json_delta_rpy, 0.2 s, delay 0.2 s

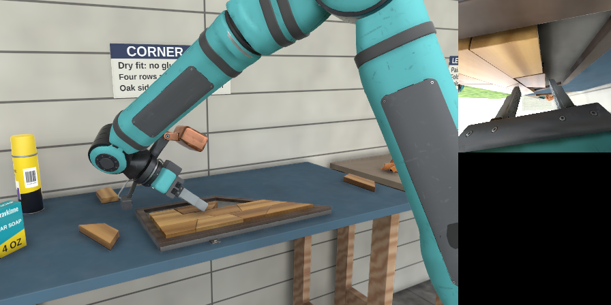R 509 408 38, 19 -75 -63, 94 33 -11, 58. Camera -312 429 325, 97 -12 -20, -12 -99 -1

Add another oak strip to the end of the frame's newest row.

{"arm": {"position": {"x": -1.8, "y": -0.9, "z": -0.4}}}
